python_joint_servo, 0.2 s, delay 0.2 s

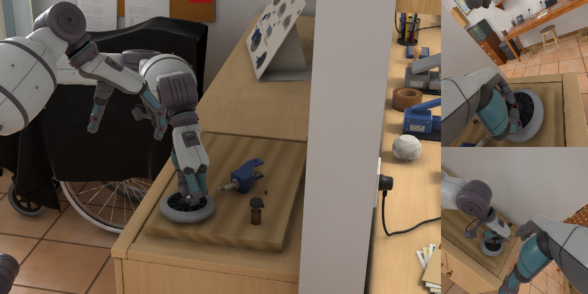R joints 138 62 -66 121 -99 98 -123, 647 -250 260, 0 0 -100, 100 0 0, 119, tips 21 -14 152, 30 130 154, 6 130 155. L joints 120 17 -74 91 76 -65 13, 773 -199 58, 2 -5 -100, -50 87 -5, 5, tips 24 -38 134, 27 -73 135, 9 -55 83. Torso joints 283. Camera 984 -1634 916, -9 89 -45, 100 10 0
right.servo_j([2.402, 1.077, -1.144, 2.118, -1.732, 1.703, -2.155])
right.gripper.move(0.119)
right.move_thumb(0.021, -0.014, 0.152)
right.move_index(0.030, 0.130, 0.154)
right.move_middle(0.006, 0.130, 0.155)
left.servo_j([2.095, 0.301, -1.299, 1.586, 1.330, -1.128, 0.226])
left.gripper.move(0.005)
left.move_thumb(0.024, -0.038, 0.134)
left.move_index(0.027, -0.073, 0.135)
left.move_middle(0.009, -0.055, 0.083)
torso.move(0.283)

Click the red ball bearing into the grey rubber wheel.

left.gripper.move(0.011)
left.move_thumb(0.024, -0.033, 0.134)
left.move_index(0.026, -0.078, 0.135)
